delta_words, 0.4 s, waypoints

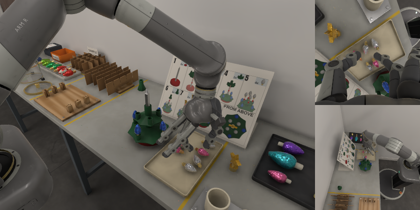R 127 476 468, -3 99 -14, -96 -7 -25, 36, tips 0 -31 176, 30 122 160, 0 29 178, -30 124 157. Base. Camera 571, -1 56 83, 100 2 0

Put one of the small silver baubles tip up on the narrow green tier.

R right 5 down 26 near 4 cw 1 tipright 1 open 1t500500500i500504496m500500500r500500500
